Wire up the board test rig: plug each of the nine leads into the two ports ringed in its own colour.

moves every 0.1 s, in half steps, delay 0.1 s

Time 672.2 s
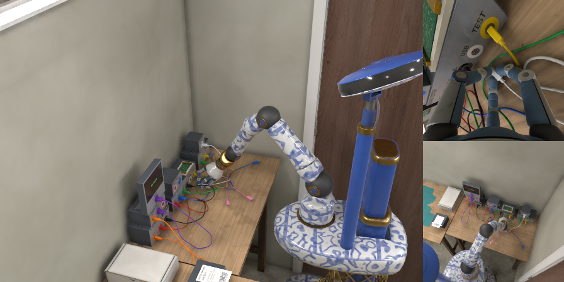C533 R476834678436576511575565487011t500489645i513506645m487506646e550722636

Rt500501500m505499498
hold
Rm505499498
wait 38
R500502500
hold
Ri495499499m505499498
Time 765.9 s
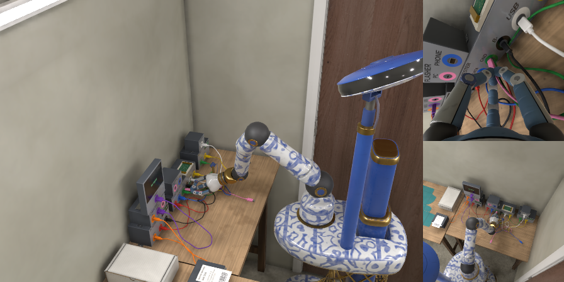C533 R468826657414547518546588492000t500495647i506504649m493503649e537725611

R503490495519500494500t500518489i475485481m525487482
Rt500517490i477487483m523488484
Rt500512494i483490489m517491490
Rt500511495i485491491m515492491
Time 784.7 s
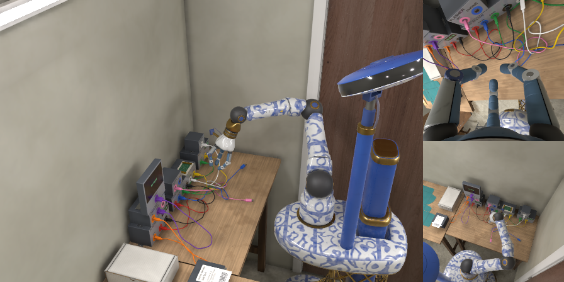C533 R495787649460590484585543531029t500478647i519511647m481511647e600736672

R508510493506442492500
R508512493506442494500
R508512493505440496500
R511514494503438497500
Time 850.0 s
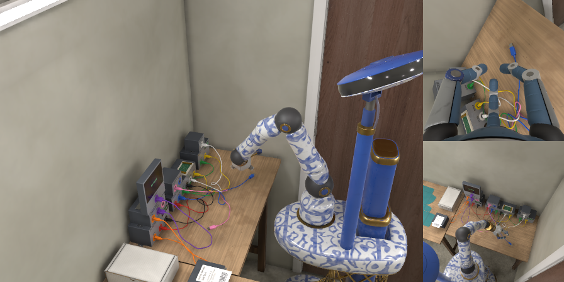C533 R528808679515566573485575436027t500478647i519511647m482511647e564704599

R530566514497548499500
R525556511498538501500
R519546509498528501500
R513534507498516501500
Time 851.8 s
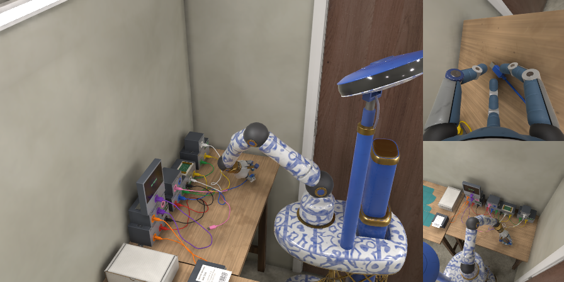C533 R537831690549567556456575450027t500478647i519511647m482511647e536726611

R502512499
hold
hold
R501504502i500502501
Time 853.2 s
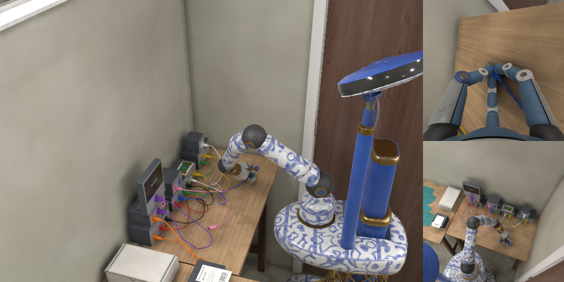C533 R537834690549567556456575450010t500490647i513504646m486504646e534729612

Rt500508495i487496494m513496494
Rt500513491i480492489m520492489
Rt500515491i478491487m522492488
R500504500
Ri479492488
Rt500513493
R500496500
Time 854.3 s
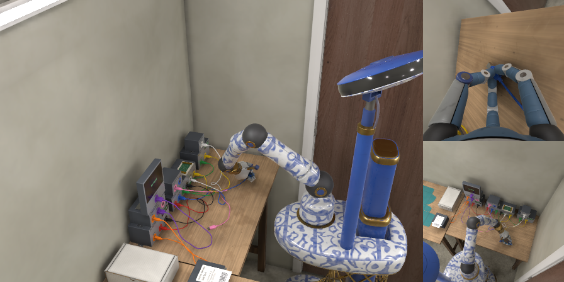C533 R537832690549567556456575450004t500495644i512503646m488504646e535727612

R496470493
R496474495
R497482499
R497490499t500508495i476492486m523491486
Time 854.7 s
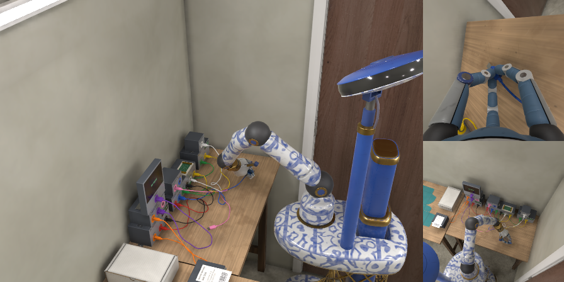C533 R536826689549567556456574450004t500495644i512504646m488504646e538724610

hold
R500498500
hold
hold
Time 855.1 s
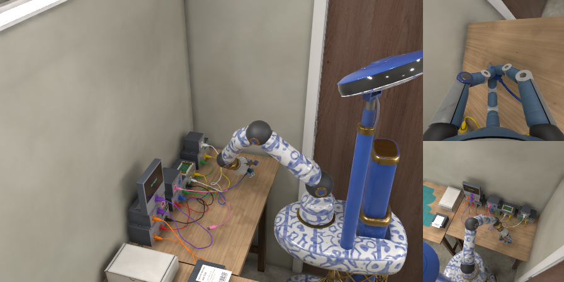C533 R536825689549567556456575450004t500495644i512504646m488504646e538723610

Rm523492486
R499498498
R493486498501494502500
R486474496501484504500
R477462493500472506500t500507496i476493485m524493486
R467456489501462508500
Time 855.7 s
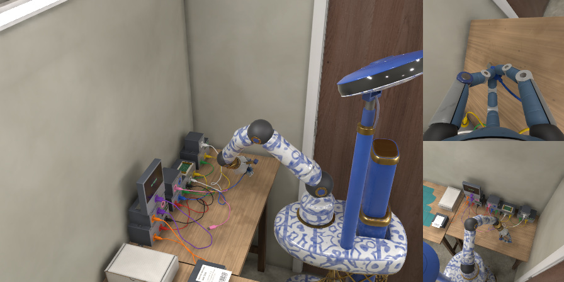C533 R534822689545567559458574448004t500495644i512504646m488504646e540721608

R458454486499452509500
R450454482499444509500
R449458478498442507500
R450464474497442505500t500506496i475494485m524494486
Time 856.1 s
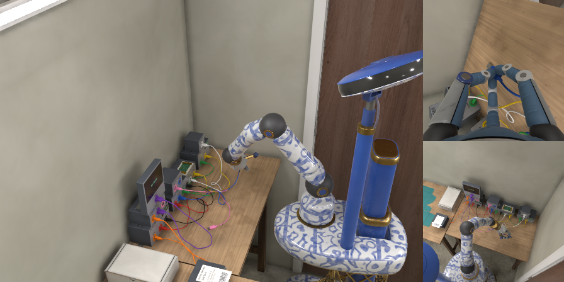C533 R525813686520570569473572436004t500495644i512504646m488504646e552711603

R449472470496442501500
R447476466496440499500
R449478464497440499500t500506497
R449480464497440499500
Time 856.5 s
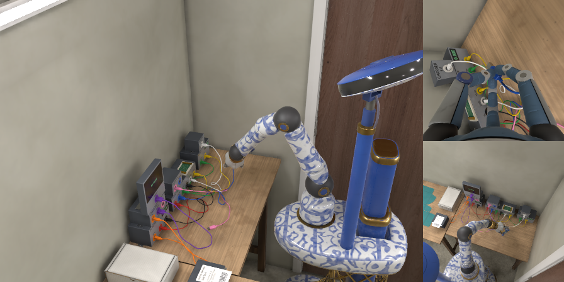C533 R513807680489572569501569428004t500495644i512504646m488504646e565704601

R449484464497442497500t500505498
R448486462499442496500m524494485
R445486459501440497500
R445488459501440497500i474494484
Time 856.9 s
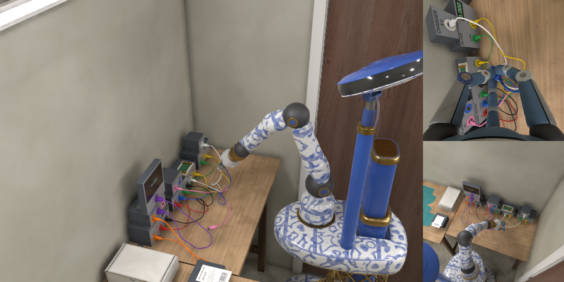C533 R502804672464573558533568434004t500495644i512504646m488504646e572701602

R447492460501446497500
R448496462504450499500m525494485
R448500462505456503500t500504498e516502562
R449502464505462509500e510506564
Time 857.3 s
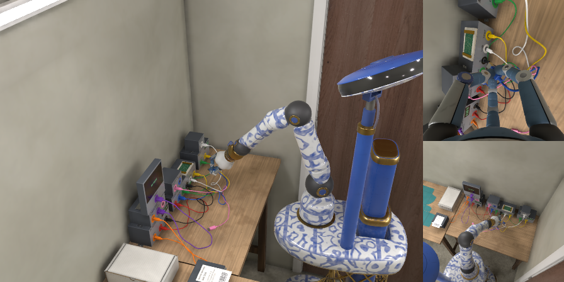C533 R490803663447574541558568454004t500495644i512504646m488505646e574701606

R446504461506468511500e500508559
R442508457508470512500
R437518461509476514500
R437524466507484517500i474495484e460530559
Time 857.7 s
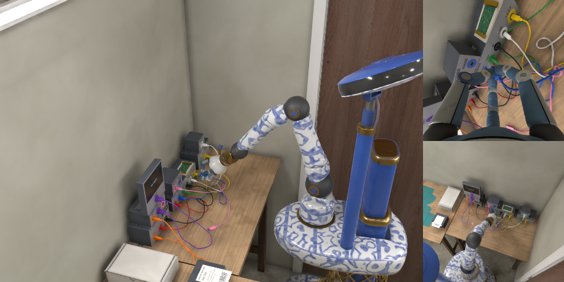C533 R479804655434569531563573473004t500495644i512504646m488505646e574702618

R442526476505490515500t500503499
R455520489504494511500
R468512498m525494484
R479508500i473495483
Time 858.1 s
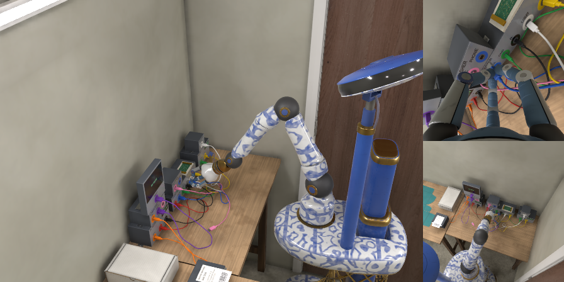C533 R467809650426561528559579482004t500495645i512504646m488505646e566708627

hold
R496502501
Rm526494484
hold
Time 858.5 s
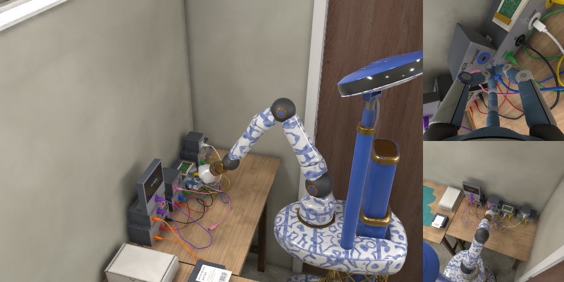C533 R465810650425560527558580483004t500495645i512504646m488505646e563710629

hold
hold
hold
hold
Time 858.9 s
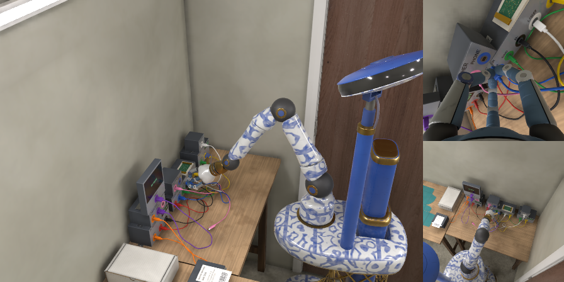C533 R464810650425560527558580483004t500495645i512504646m488505646e563710629

Rt500502499
hold
hold
R489496506497498503500
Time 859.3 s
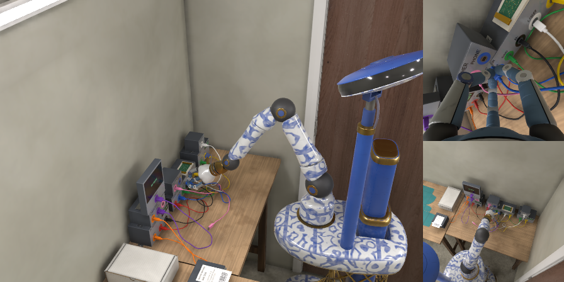C533 R464810650425560527558580483004t500495645i512504646m488505646e563710629

R480496509495498506500
R483496507495498506500
R492498502
hold
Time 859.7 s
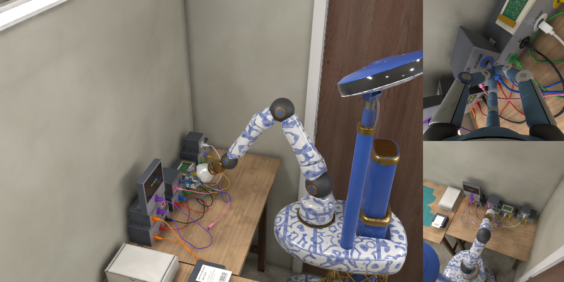C533 R462809652423559525556581481004t500495645i512504646m488505646e563711632

hold
hold
R500500500
R496500501504500501500
R494500502506500500500
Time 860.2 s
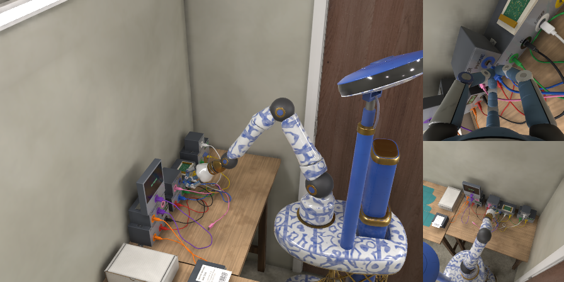C533 R461809652423559525556581482004t500495645i512504646m488505646e563711632

R494500500
R496500501502500499500
R494500502
R494500502
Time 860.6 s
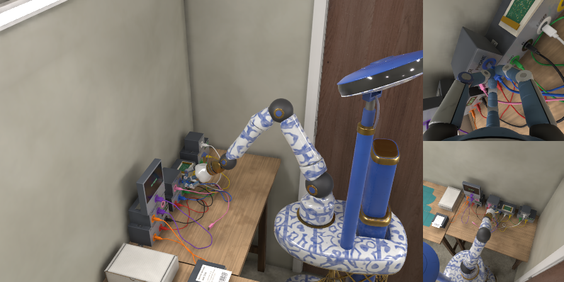C533 R460809652423558527556581484004t500495645i512504646m488505646e562712631

R494500502
R494498502
hold
R496500501
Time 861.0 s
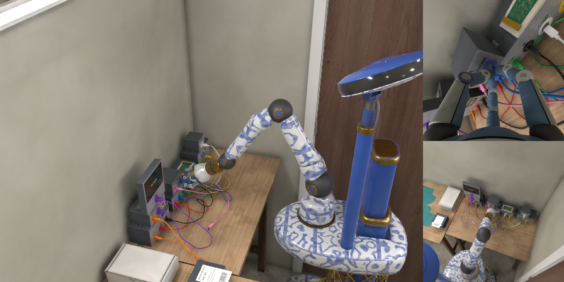C533 R459809652423558527556581484004t500495645i512505646m488505646e561712631

R496500501
R494500502
hold
hold
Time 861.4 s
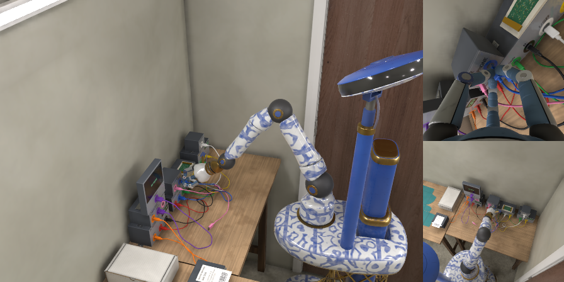C533 R459809653423558527556581484004t500495645i512505646m488505646e561712631

R496500501i473494483
hold
R496500501
R494500502
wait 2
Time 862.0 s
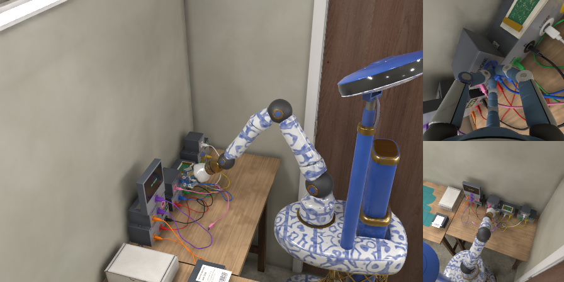C533 R458809653423558527556581484004t500495645i512505646m488505646e561712631

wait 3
Rt500510494i463487469m537487469
R498500501t500512493i467485473m534487473
Rt500504498i487495493m513495493
Rt500498501i500501501m499501501
Ri501502500m499501500
Rt500497500i501501500m498501500
